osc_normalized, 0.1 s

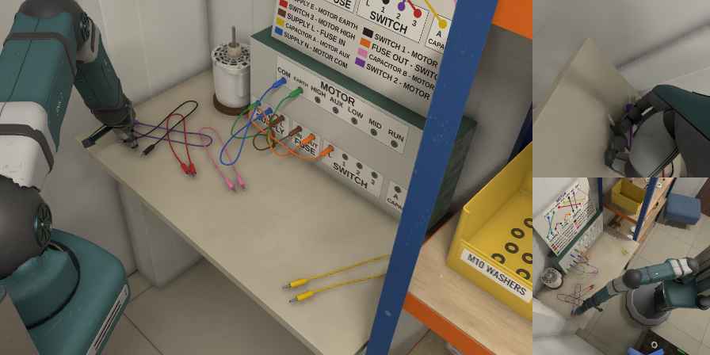R 691 205 797, 21 -23 -95, 76 65 1, 0, tips 18 35 105, 19 57 106, 7 44 64. Base. Camera -258 -393 1717, 69 19 -70, 27 -96 1

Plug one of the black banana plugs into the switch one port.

[-0.004, 0.004, 0.000, 0.084, 0.057, -0.125, 1.00, 0.000, 0.000, 0.000, 0.000, 0.000, 0.000, 0.000, 0.006, -0.010, 0.000, 0.000, 0.000]
